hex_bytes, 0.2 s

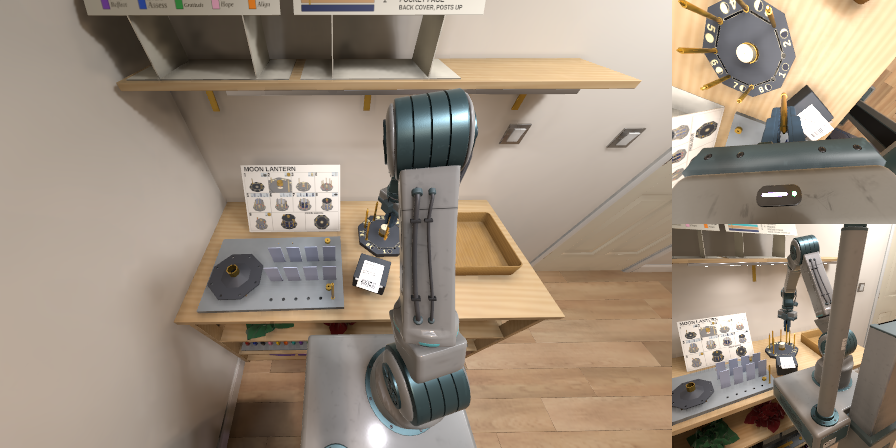R 189 590 525, 0 100 -1, 53 0 -85, 9. Base. Head -1 49. Camera 811, 0 75 66, 100 0 0

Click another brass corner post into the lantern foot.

A0482D964800800800FF7800800800800800
